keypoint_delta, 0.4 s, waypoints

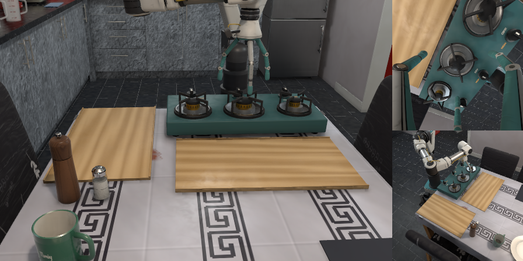R 167 386 1167, 0 100 0, -3 0 100, 173, tips 0 -92 199, 81 47 199, -81 46 199. Base. Camera 549, 0 44 90, 100 -1 0

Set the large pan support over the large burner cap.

R500437508499500497499499506t500496500i502502500m498501500 B500500500
